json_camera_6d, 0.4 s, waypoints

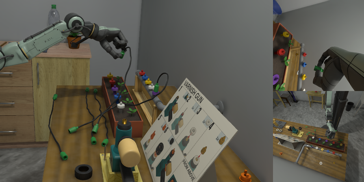R -56 -158 1394, 66 74 12, 45 -51 73, 3, tips 23 40 128, 27 69 131, 8 54 76, -13 51 67. Base. Camera 564, 7 -94 -33
{"arm": {"position": [-0.056, -0.158, 1.394], "rotation": [-0.606, 0.426, 0.672, 0.448, -0.514, 0.731], "gripper": 0.003, "thumb": [0.023, 0.040, 0.128], "index": [0.027, 0.069, 0.131], "middle": [0.008, 0.054, 0.076], "ring": [-0.013, 0.051, 0.067]}, "base": [0.000, 0.000, 0.000]}

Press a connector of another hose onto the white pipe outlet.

{"arm": {"position": [0.025, -0.132, 1.352], "rotation": [-0.542, 0.660, 0.520, 0.259, -0.457, 0.851], "gripper": 0.000, "thumb": [0.026, 0.055, 0.121], "index": [0.027, 0.055, 0.123], "middle": [0.008, 0.054, 0.076], "ring": [-0.013, 0.051, 0.067]}, "base": [0.000, 0.000, 0.000]}
